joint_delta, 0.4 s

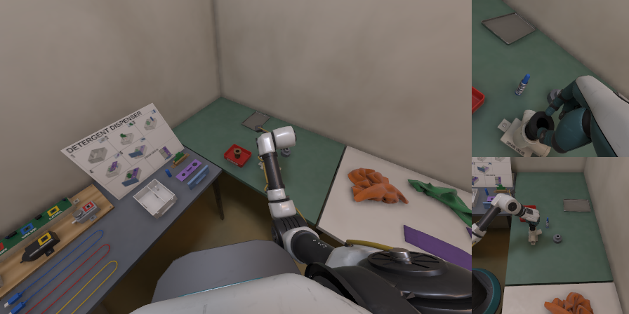R joints 22 2 94 -16 -81 38, 549 -289 148, 9 9 -99, 79 -62 1, 11, tips 15 27 125, 15 63 126, 7 43 74, -10 40 66, -21 39 59. Torso joints 421. Base. Camera 70 -17 719, 63 -11 -77, -17 -98 0

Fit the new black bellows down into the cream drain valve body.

R525484467465483424491t501504500i500499500m500500501r500500500l500500500 B500500500
